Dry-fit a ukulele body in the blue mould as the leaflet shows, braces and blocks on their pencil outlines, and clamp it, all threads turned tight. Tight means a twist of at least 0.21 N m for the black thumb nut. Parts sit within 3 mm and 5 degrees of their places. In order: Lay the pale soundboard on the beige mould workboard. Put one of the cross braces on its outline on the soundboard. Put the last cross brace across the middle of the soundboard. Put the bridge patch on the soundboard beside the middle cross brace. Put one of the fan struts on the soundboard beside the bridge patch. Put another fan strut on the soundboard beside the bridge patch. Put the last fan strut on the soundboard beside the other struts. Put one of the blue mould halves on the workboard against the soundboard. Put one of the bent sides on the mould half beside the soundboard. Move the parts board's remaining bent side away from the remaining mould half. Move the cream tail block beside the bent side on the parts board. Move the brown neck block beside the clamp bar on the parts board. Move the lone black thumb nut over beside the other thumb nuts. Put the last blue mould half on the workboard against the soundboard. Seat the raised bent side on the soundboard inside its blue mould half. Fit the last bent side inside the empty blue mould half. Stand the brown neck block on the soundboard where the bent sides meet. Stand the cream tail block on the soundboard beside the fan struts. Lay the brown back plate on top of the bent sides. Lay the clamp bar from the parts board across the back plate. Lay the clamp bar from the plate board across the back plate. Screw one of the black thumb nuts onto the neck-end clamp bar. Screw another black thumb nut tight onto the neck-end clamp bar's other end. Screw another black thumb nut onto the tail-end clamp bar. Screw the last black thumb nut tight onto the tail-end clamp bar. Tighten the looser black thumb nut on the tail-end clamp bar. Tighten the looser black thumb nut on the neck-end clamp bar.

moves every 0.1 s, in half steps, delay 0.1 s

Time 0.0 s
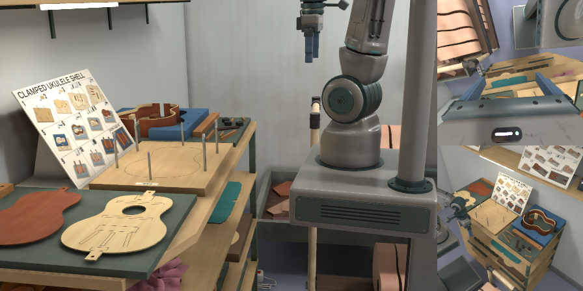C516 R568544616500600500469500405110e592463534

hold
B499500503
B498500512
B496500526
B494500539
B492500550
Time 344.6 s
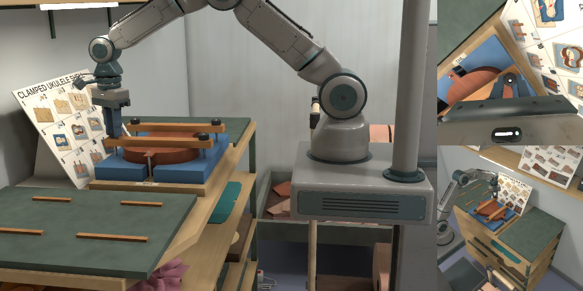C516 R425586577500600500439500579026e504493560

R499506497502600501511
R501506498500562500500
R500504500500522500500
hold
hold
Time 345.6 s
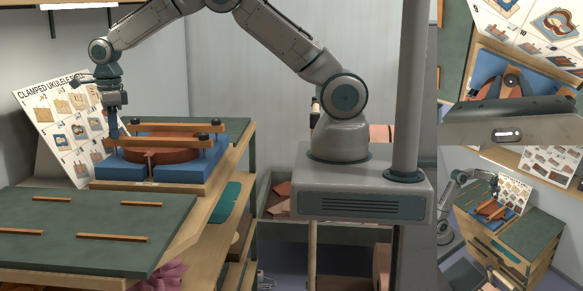C516 R425586577500600501452499588037e504493559

R501498503500396500500
R500500500500396500500
R500500500500396500500
R500500500500396500500
R500500500500396500500
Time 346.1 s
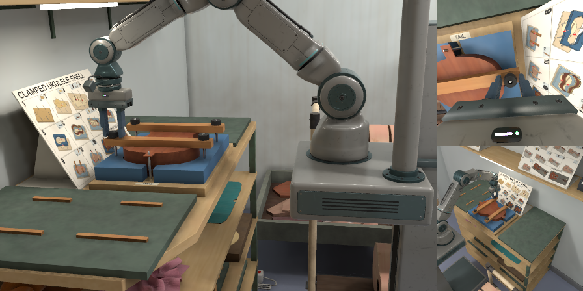C516 R425586577499600501400499508037e505492566

R500500500501396498500e503506534
R500500500501396498500
R499500502498396499500
R500500500498396499500
R500500500500396500500
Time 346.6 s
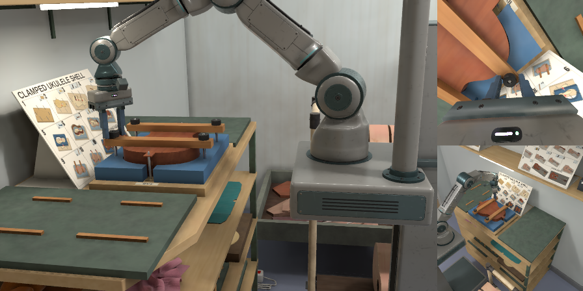C516 R425586577500600500439500421037e506494574

R500500500500396500500
R502500501501396498500
R502500501501396498500
R500500500500396500500e503512532
R500498500500396500500
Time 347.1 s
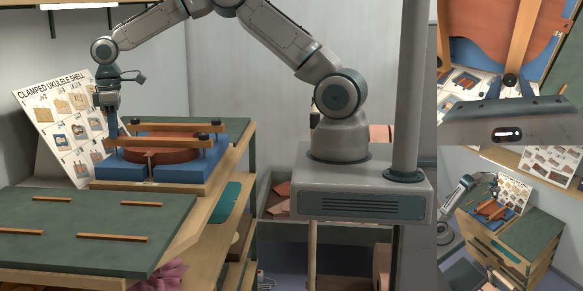C516 R425586577500600501533501405037e507496582

R500500500500396500500
R500500500500396500500
R500500500500396500500
R500500500500396500500e501518531
R500500500501396498500
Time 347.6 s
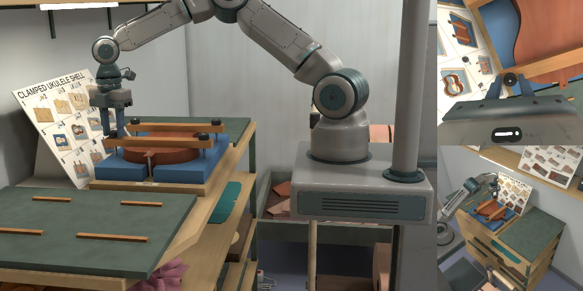C516 R425586577499600500597501476037e507500589

R500500500501398498500
R500500500500398500500
R502500501500396500500
R500500500500396500500e500522528
R500500500500396500500
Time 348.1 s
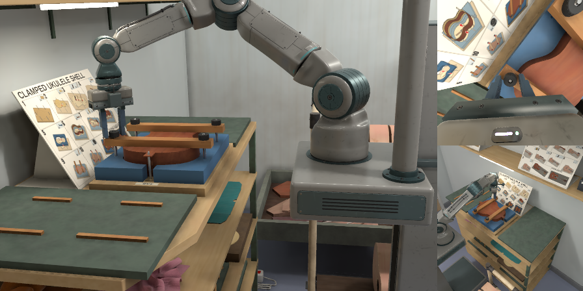C516 R425586577500600501574500567037e507505596

R500500500500396500500
R500500500500402500500
R500500500500440500500
R500500500500480500500
hold
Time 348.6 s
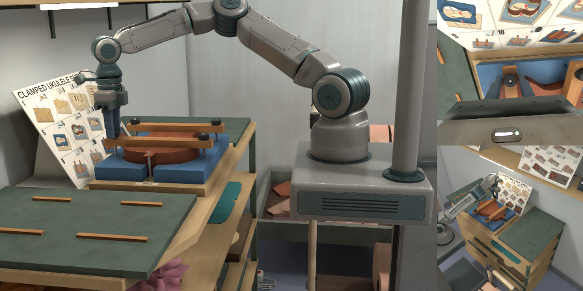C516 R425586577499600501516499599037e507509600

R500500500
R500500500500500500486
hold
hold
hold
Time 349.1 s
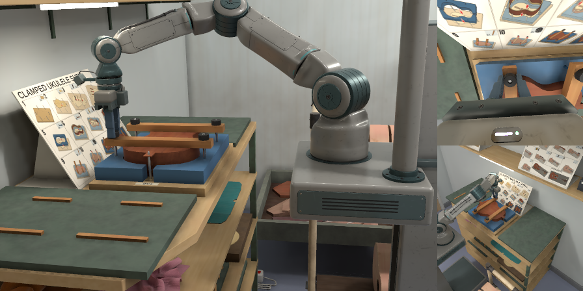C516 R425586577499600501516499599027e507509600

R500500500500508500500
R500500500500544500496e499496495
R501500498500584500500
R501500498500602500500
R501500498500604500500
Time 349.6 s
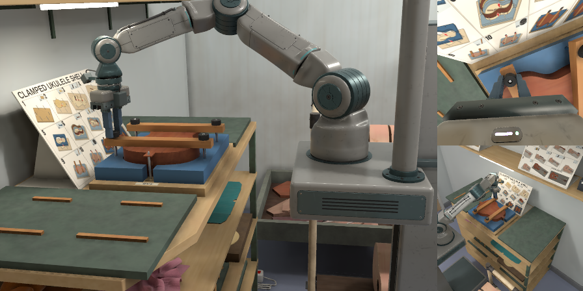C516 R425586577500600501564500577026e507506597

R501500498500604500500
R501500498500604500500e500484479
R501500498499604502500
R501500498499604502500
R499500497500604500500
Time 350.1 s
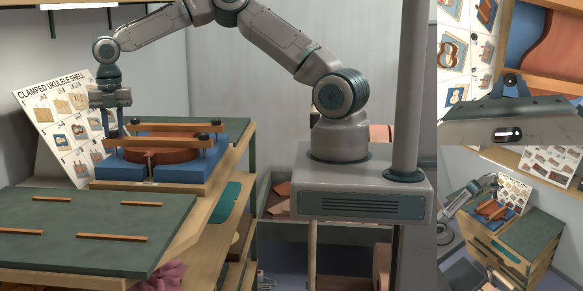C516 R425586577500600501599501489027e507501590

R499500497500604500500
R499500497499604502500
R499500497499604502500e500488477
R499500497500604500500
R498500499500604500500
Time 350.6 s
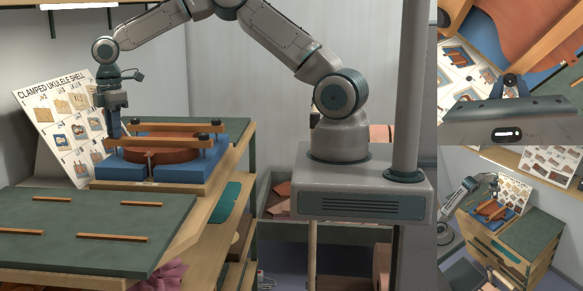C516 R425586577500600501545501411026e507497583

R498500499499604502500
R498500499499604502500
R498500499500604500500
R498500499500604500500e498492476
R498500499502604501500
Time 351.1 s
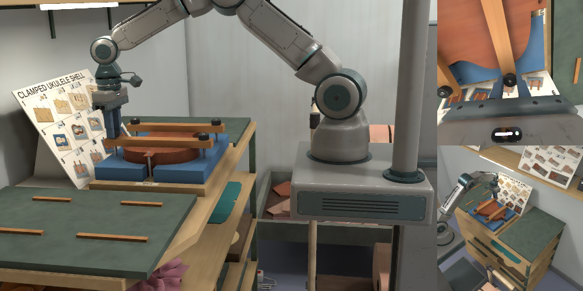C516 R425586577500600500450500413026e506494575

R498500499502604501500
R498500499502604501500
R498500499500604500500
R500500500499604502500
R500500500499604502500e499496478
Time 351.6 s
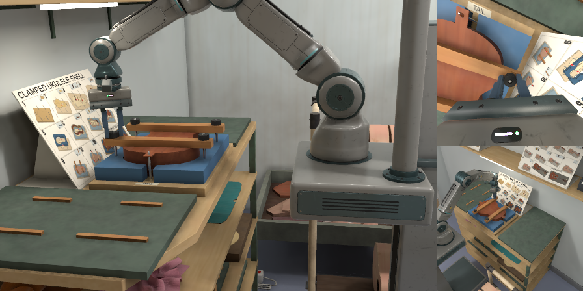C516 R425586577500600500400500494026e505493567

R500500500500604500500
R501500498502604501500
R501500498502604501500
R501500498500604500500
R501500498500604500500
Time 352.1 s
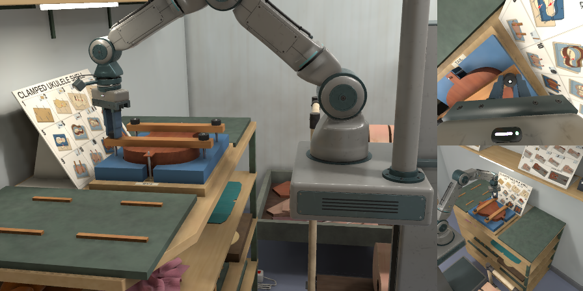C516 R425586577500600501440499580026e504493559

R501500498500596500510e498502480
R501500498500560500500
R500500500500522500500
hold
hold
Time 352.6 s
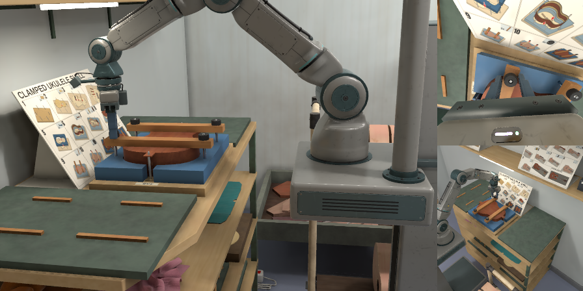C516 R425586577500600500484500599036e503493557

hold
hold
R500500500500456500500
R500500500500412500500
R502498501500396500500
R500498500500396500500
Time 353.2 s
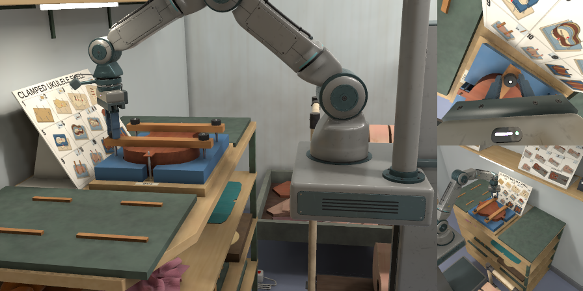C516 R425586577500600501436499577036e504493560

R500500500500396500500
R500500500500396500500
R500500500500396500500
R500500500500396500500e503502534
R500500500501396498500
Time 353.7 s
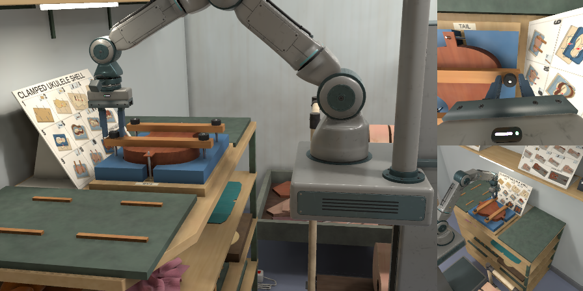C516 R425586577499600501401500489036e505493568

R501500503501396498500
R500500500500396500500
R500500500498396499500
R502500501500396500500
R500500500500396500500
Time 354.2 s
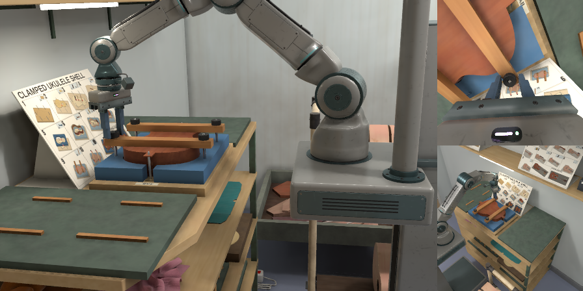C516 R425587577499600501455500411036e506494575

R500498500501396498500e502512533
R500500500501396498500
R500500500500396500500
R500500500500396500500
R500500500500396500500
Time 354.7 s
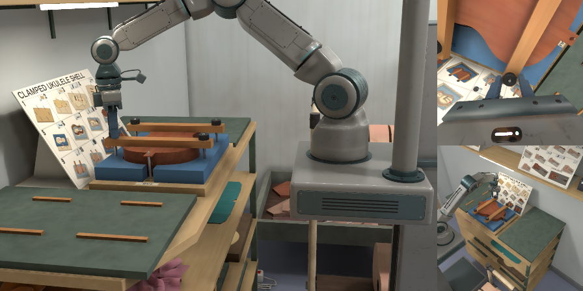C516 R425586577500600501550501414036e507497583

R500500500500396500500
R502500501501396498500
R500500500501396498500e501520531
R499500502500396500500
R502500501500396500500
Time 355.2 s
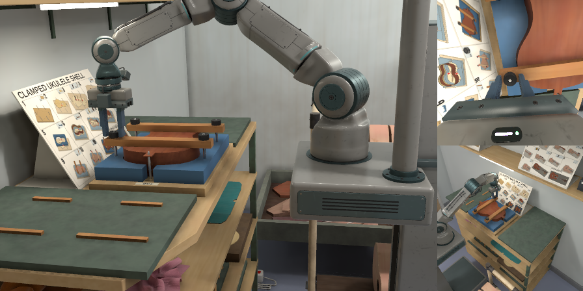C516 R425586577500600501600500495036e507501591

R501500498500396500500
R498500499501396498500
R499500502501396498500e498524527
R502500501500396500500
R500500500498396499500
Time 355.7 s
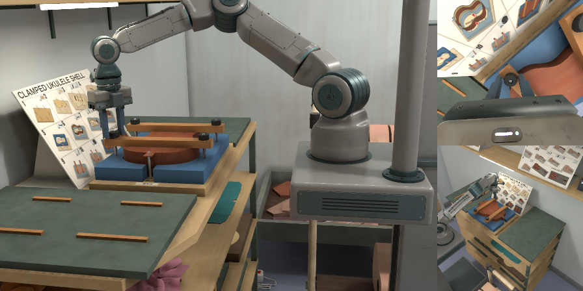C516 R425586577500600501559499581036e507507598

R500500500500404500500
R500500500500440500500
hold
hold
hold
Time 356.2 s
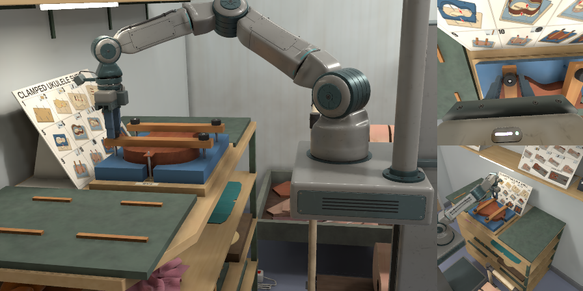C516 R425586577500600501516499599036e507509600

R500500500500500500486
hold
hold
hold
R500500500500524500500
R500500500500566500500
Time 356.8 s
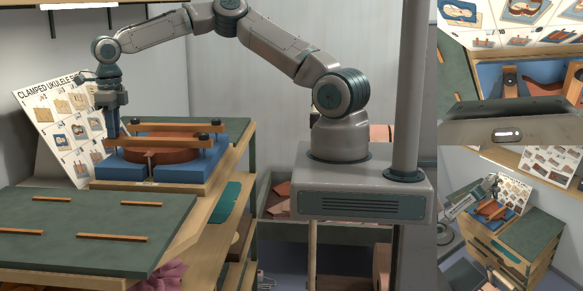C516 R425586577500600501523499597027e507509600

R500500500500594500500e500486484
R500500500500604500500
R500500500500604500500
R500500500502604501500
R500500500502604501500
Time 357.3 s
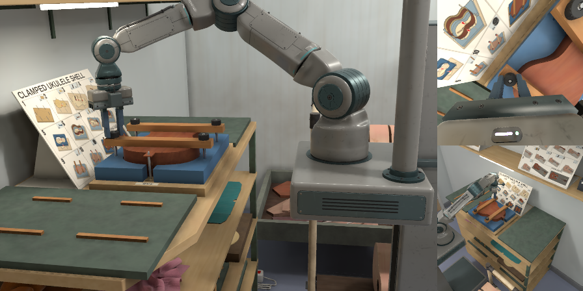C516 R425586577500600501593500538027e507503594

R500500500500604500500e500484477
R500500500500604500500
R500500500500604500500
R500500500500604500500
R500500500500604500500
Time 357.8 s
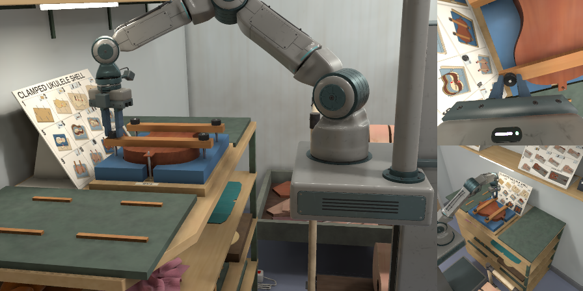C516 R425586577500600500588500452027e507500588

R500500500502604501500e500486477
R501500498502604501500
R501500498499604502500
R501500498499604502500
R501500498500604500500
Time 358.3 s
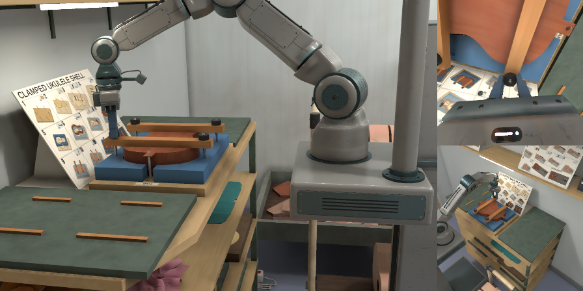C516 R425586577499600500498500400027e507495579

R500500500500604500500
R500500500500604500500
R500500500500604500500e497496477
R500500500500604500500
R501500498500604500500
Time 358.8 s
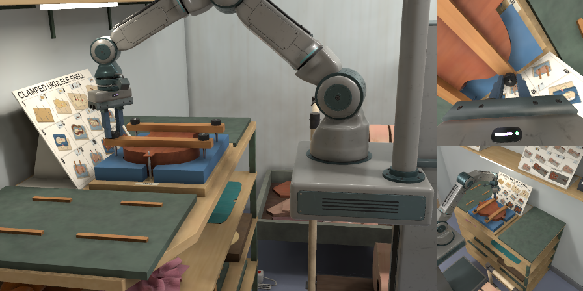C516 R425586577500600501415500447027e506493572

R501500498500604500500
R501500498500604500500
R500500500500604500500
R500500500500604500500
R500500500502604501500
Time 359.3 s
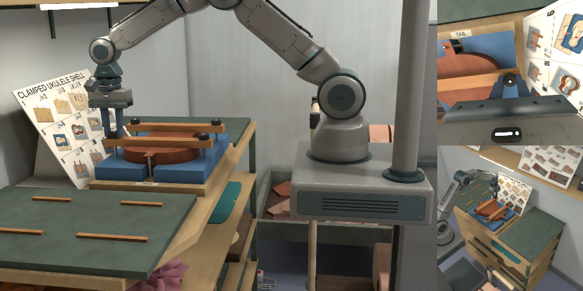C516 R425586577500600500409500542026e504493564

R500500500502604501500e497498477
R501500498500604500500
R501500498499604502500
R501500498500582500510
R501500498500540500500
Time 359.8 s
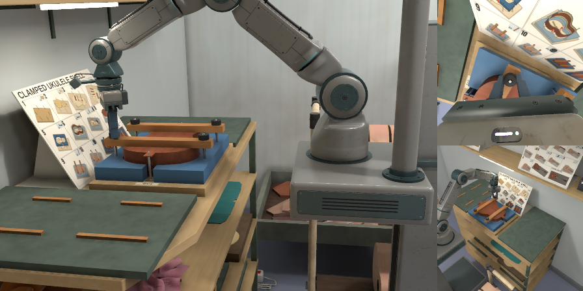C516 R425586577500600500479500598031e503493557

hold
hold
hold
hold
R500498500500456500500
R500498500500412500500
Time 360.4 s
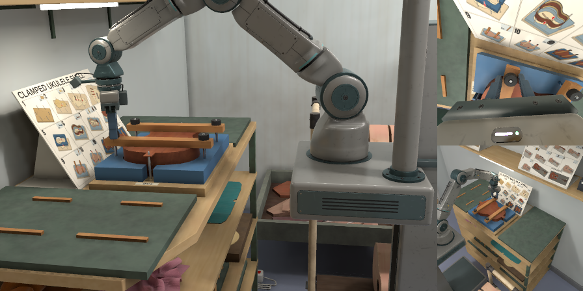C516 R425586577500600500470500596036e503493557

R501500503500396500500
R499500502500396500500
R500500500500396500500
R500500500500396500500e506502534
R500500500500396500500
